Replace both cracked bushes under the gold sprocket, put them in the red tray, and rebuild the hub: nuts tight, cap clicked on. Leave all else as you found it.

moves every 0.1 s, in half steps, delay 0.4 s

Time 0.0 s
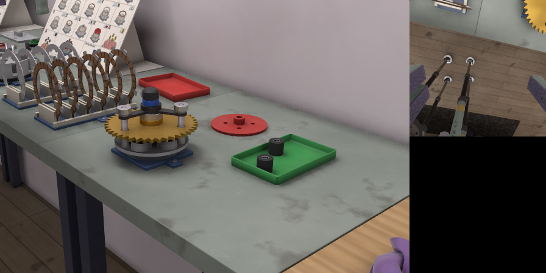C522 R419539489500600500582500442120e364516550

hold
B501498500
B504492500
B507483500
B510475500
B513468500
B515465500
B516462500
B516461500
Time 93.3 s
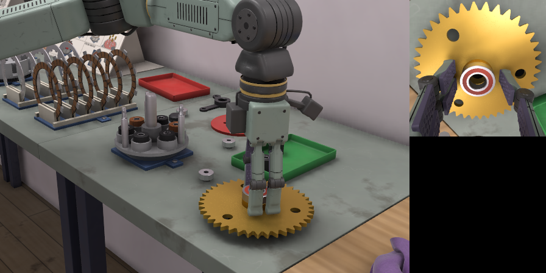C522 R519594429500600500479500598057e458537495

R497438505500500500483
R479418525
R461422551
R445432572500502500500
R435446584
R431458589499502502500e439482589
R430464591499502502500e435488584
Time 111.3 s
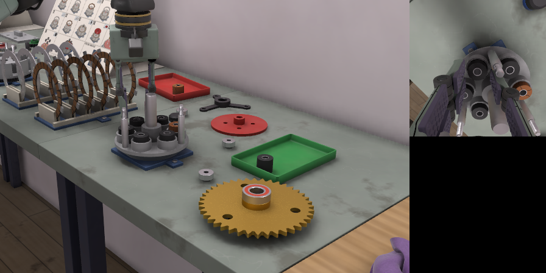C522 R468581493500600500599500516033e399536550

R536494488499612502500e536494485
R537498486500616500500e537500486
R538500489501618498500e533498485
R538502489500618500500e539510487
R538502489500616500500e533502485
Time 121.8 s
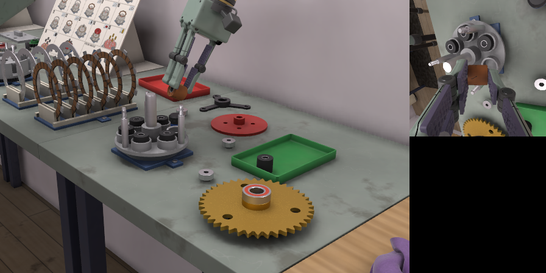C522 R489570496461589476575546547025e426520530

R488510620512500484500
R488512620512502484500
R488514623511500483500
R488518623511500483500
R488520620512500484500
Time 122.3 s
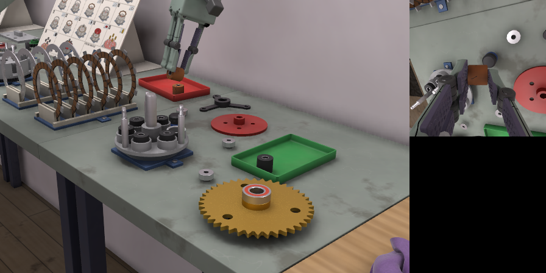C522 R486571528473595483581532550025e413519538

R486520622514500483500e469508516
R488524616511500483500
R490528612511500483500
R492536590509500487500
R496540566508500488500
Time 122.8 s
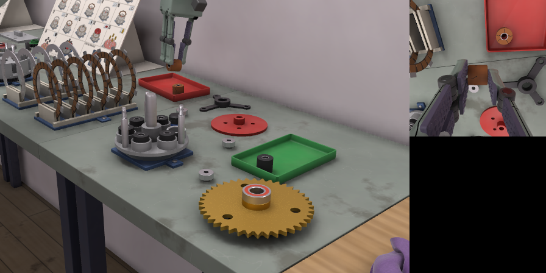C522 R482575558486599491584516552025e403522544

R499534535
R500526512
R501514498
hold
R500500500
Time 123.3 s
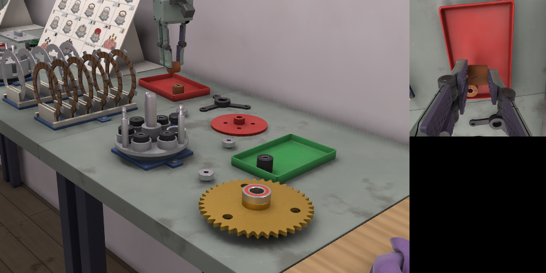C522 R480583583499600499585501553025e398528548

hold
R500502500
R500516500
R500532500
R500538500
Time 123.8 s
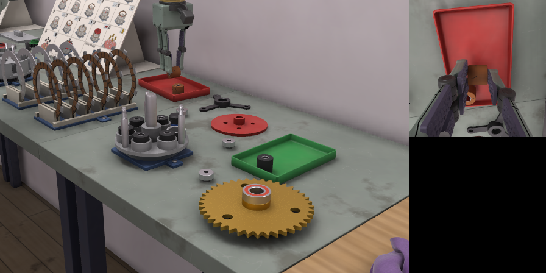C522 R480587585500600500585500553025e397529549

R500530500
R500516500
R500506500500500500517
hold
hold
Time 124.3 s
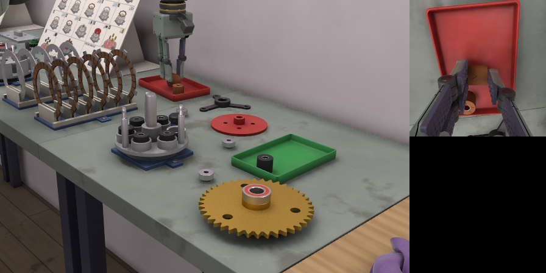C522 R480593585500600500585500553025e396532550

hold
hold
hold
hold
hold
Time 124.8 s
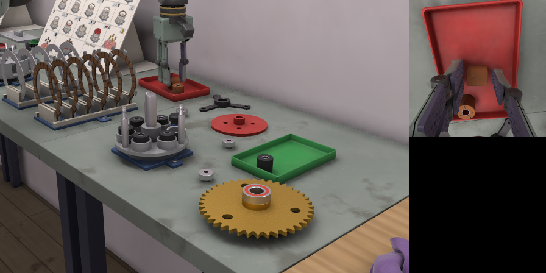C522 R480594585500600500585500553041e396533550

R500480500
R503460492500502500500
R518456457500508500500
R534464417500516500500
R544476390502526501500
R544484386500532500500e522500495
R546490383500536500500e529508495
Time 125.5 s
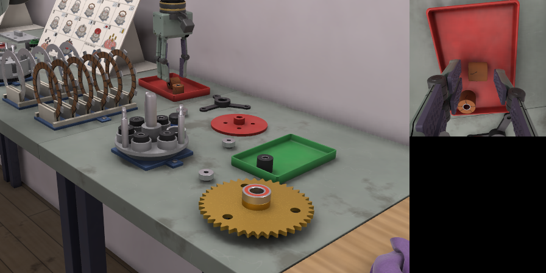C522 R480590584500600500585500552042e396531550

R547494385500538500500
R546492383500538500500
R546492383497536501500
R547494381497538501500
R545496384500538500500
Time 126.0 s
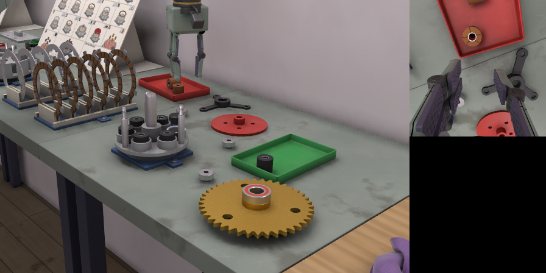C522 R489584561500600500594500534042e401528547

R547498381500538500500
R546498383498536499500
R546498383498536499500
R545498384500536500500
R546500383500538500500
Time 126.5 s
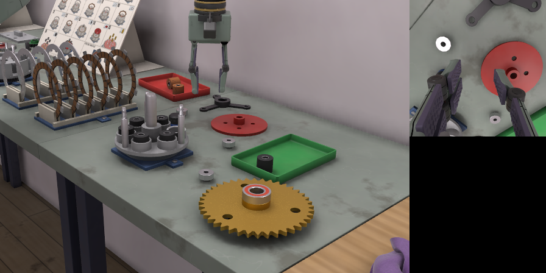C522 R503582526500600501600500495042e414527541

R547502381500538500500
R547504385498536499500
R545506389498536499500
R538510403498530499500
R528514426500520500500
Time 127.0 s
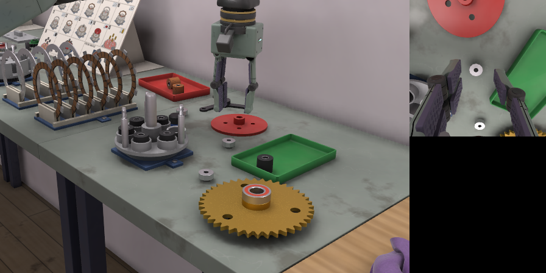C522 R515582494500600501592500462042e432528529

R517520459501510498500
R507522485
R500514500498500499500
hold
hold
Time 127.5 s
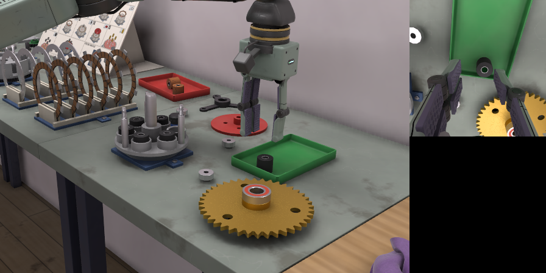C522 R526584468499600500578501438042e448532512

hold
R497514501
R497526501
R497532501
R500526500500500500472
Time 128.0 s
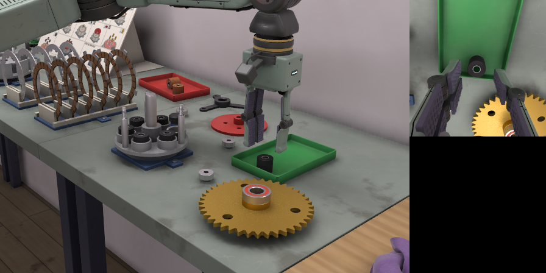C522 R527587466500600500577500436042e449533511

R500516500
hold
R500500500
R500500500
hold
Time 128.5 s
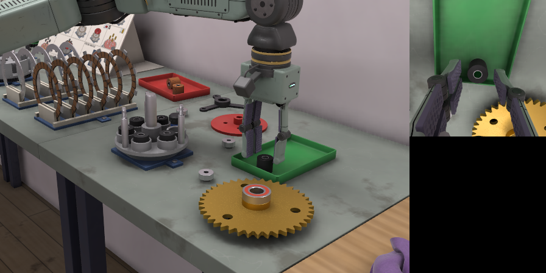C522 R526593466500600500577500436042e449536513

hold
hold
R500496500
R500476500
R496450502500504500500
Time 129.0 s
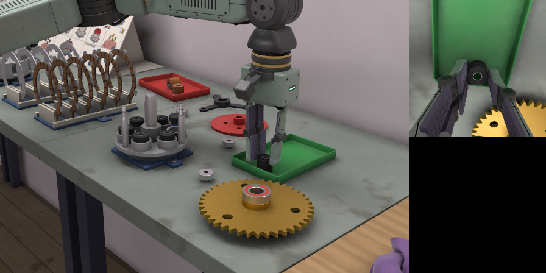C522 R526593466500600500577500436026e449536513

R478422512500524500500
R456410524500548500500e464454527
R428418539500576500500e443458552
R409436549502598501500
R398452556501610503500
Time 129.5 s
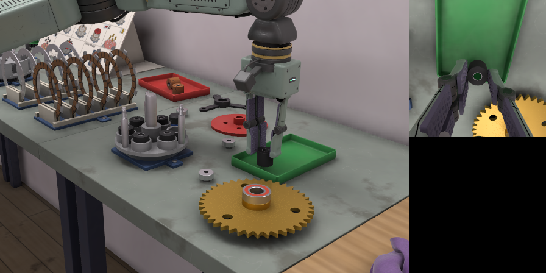C522 R526588466500600500576500436026e449534512

R393466560501610503500
R390486561501592503500
R399508554501564503500
R436542533500536504500
R475568513
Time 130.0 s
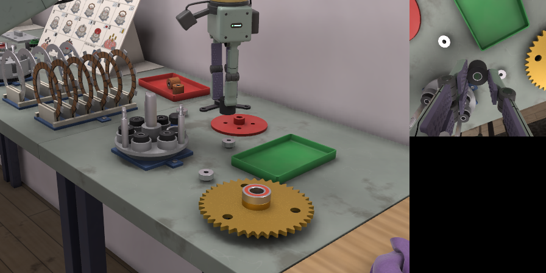C522 R507569476501600500515500401026e433525527

R497570501
R503550499500500500500
R500524500
hold
R500502500
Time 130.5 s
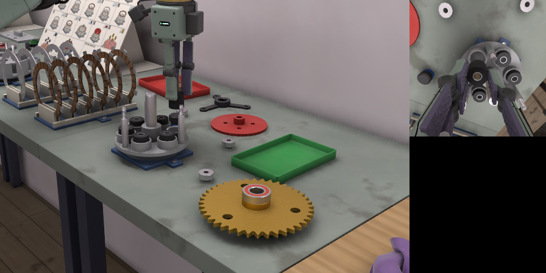C522 R487574487500600500464500407026e417533542

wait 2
R500502500
R500506500
R500512500
R500516500
R499520502
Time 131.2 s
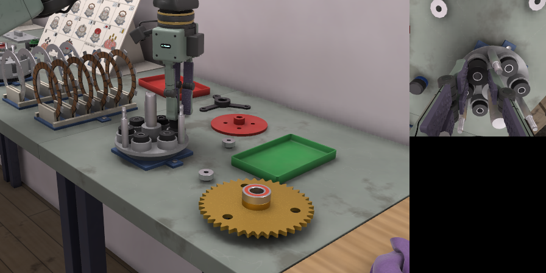C522 R487581487500600500464500407026e418536543

R500524500
R500530500
R500536500
R500536500
R500536500
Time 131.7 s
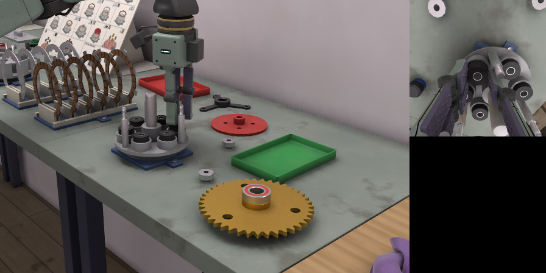C522 R487584487500600500464500407026e418538543

hold
R499524502
R499512502
R499502502
R500500500
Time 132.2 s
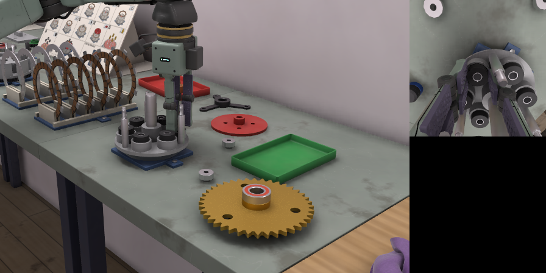C522 R487587487501600500464501407026e418539544

R500498500
hold
hold
R499498502500500500510
R499498502500500500507
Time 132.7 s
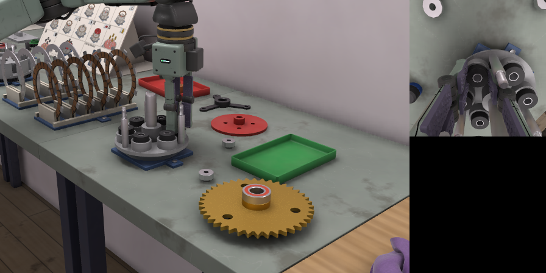C522 R487588487500600500464500407026e417539544

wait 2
R500494500
R500480500
R501476498500500500480
R501486498
hold
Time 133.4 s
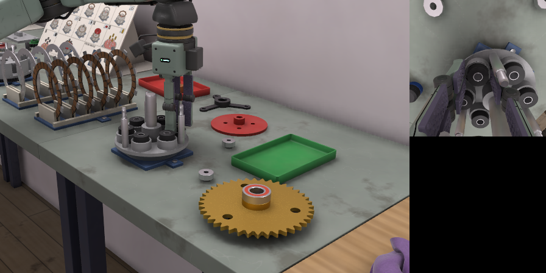C522 R487587487500600500464500407033e417539544

hold
hold
hold
R500506500
R500516500
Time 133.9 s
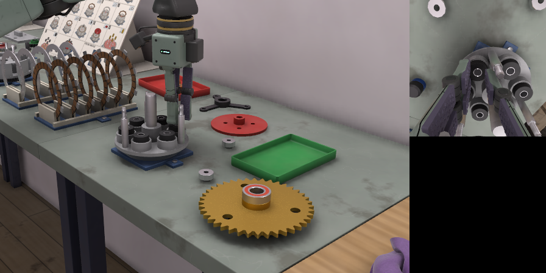C522 R487584487500600500464500407018e417538543

R500524500
R500528500
R500532500
hold
hold
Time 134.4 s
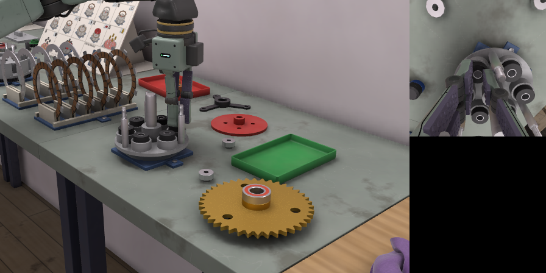C522 R487586487500600500464500407013e418538543

hold
R502500501
R502464501
R500414500
R501388491500500500540
R522422457500498500540
R546468420500496500540
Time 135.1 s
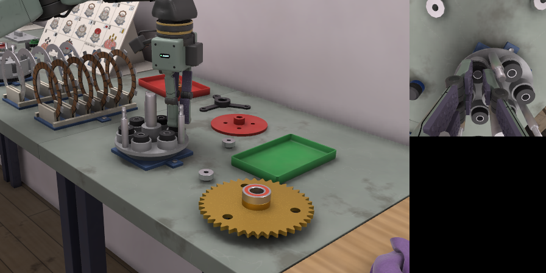C522 R487586487501600500464500407013e418539543

R558494397500494500537
R558506394500492500500
R557512396500490500500
R558518397501490498500
R558522394501490498500
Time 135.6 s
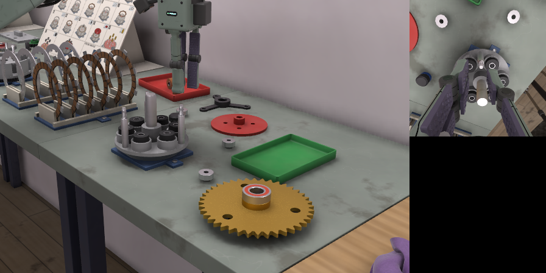C522 R492567479500600500466500406028e425528535

R557526396498490499500
R555530402498490499500
R554538404499490497500
R543544425499492497500
R531546448499494497500
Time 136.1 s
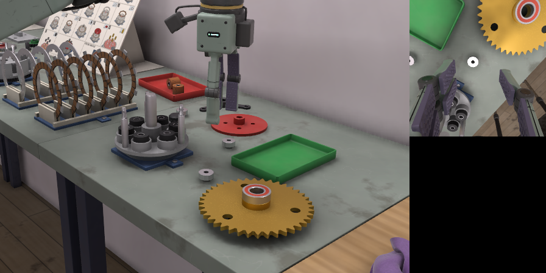C522 R507570451499600501474501404057e445527514

R517540473
R506528490
R500514500
hold
hold
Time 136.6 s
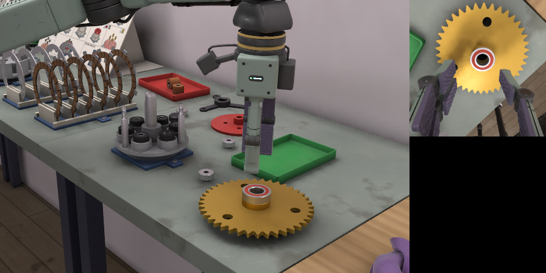C522 R519580430499600500481500402057e457532494

hold
R500514500e498498503
R500530500
R499546502
R499552502500498500473
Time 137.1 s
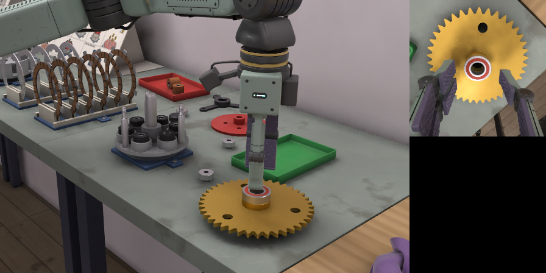C522 R519583429500600500482500402057e458534493

R500534500
R500512500500500500500
hold
hold
R500500500
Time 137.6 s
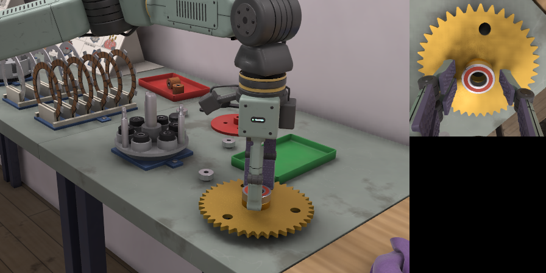C522 R519592429500600500482500402057e458537495

hold
hold
hold
R500490500
R499476502
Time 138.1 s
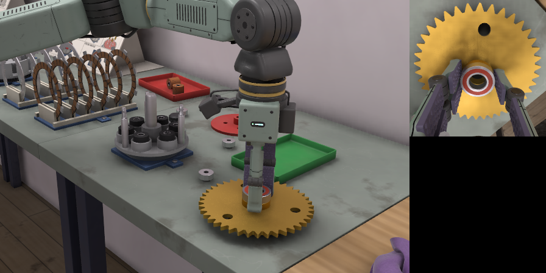C522 R519593429500600500482500402041e458538495

R490444512
R477418528
R461408551
R448418567
R439434577
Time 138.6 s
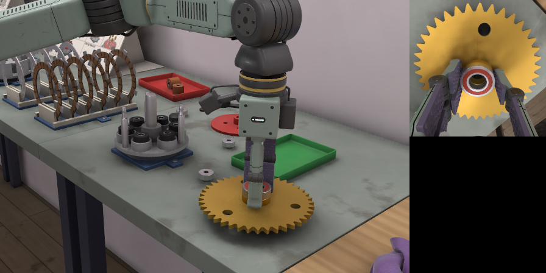C522 R519592429500600500482500402040e458537495

R435442584
R432448587
R430454588
R430462588
R429468592
